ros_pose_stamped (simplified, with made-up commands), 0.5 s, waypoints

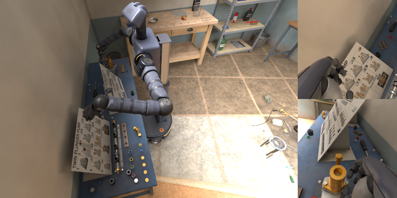R 395 -367 894, -39 20 -90, 38 92 4, 8, tips 17 30 106, 18 62 108, 6 43 70, -10 41 61, -22 40 55. L 419 460 1153, 0 0 -100, -88 48 0, 23, tips 17 -21 106, 16 -73 108, 6 -44 74, -10 -40 66, -21 -39 60. Base. Camera 184 968 1860, -10 -63 -77, -98 21 -4
right_pose: {position: {x: 0.3946, y: -0.3671, z: 0.8938}, orientation: {x: -0.186, y: -0.956, z: -0.064, w: 0.215}}
right_gripper: {position: 0.0081}
right_thumb: {thumb_x: 0.0175, thumb_y: 0.0296, thumb_z: 0.1062}
right_index: {index_x: 0.0178, index_y: 0.0623, index_z: 0.1077}
right_middle: {middle_x: 0.0065, middle_y: 0.0430, middle_z: 0.0697}
right_ring: {ring_x: -0.0099, ring_y: 0.0411, ring_z: 0.0613}
right_little: {little_x: -0.0217, little_y: 0.0397, little_z: 0.0548}
left_pose: {position: {x: 0.4194, y: 0.4600, z: 1.1534}, orientation: {x: -0.512, y: 0.859, z: -0.002, w: 0.001}}
left_gripper: {position: 0.0228}
left_thumb: {thumb_x: 0.0168, thumb_y: -0.0206, thumb_z: 0.1063}
left_index: {index_x: 0.0164, index_y: -0.0732, index_z: 0.1079}
left_middle: {middle_x: 0.0064, middle_y: -0.0437, middle_z: 0.0738}
left_ring: {ring_x: -0.0098, ring_y: -0.0404, ring_z: 0.0660}
left_little: {little_x: -0.0211, little_y: -0.0388, little_z: 0.0599}
base: {forward: 0.0000, left: 0.0000, turn_left: 0.000}

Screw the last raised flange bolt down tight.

right_pose: {position: {x: 0.3946, y: -0.3671, z: 0.8938}, orientation: {x: -0.164, y: -0.960, z: -0.061, w: 0.217}}
right_gripper: {position: 0.0060}
right_thumb: {thumb_x: 0.0175, thumb_y: 0.0314, thumb_z: 0.1063}
right_index: {index_x: 0.0177, index_y: 0.0621, index_z: 0.1083}
right_middle: {middle_x: 0.0065, middle_y: 0.0436, middle_z: 0.0734}
right_ring: {ring_x: -0.0099, ring_y: 0.0408, ring_z: 0.0653}
right_little: {little_x: -0.0211, little_y: 0.0391, little_z: 0.0588}
left_pose: {position: {x: 0.4184, y: 0.4603, z: 1.1539}, orientation: {x: -0.512, y: 0.859, z: -0.002, w: 0.001}}
left_gripper: {position: 0.0239}
left_thumb: {thumb_x: 0.0161, thumb_y: -0.0200, thumb_z: 0.1072}
left_index: {index_x: 0.0163, index_y: -0.0727, index_z: 0.1076}
left_ring: {ring_x: -0.0098, ring_y: -0.0404, ring_z: 0.0657}
left_little: {little_x: -0.0209, little_y: -0.0387, little_z: 0.0599}
base: {forward: 0.0002, left: 0.0000, turn_left: 0.000}
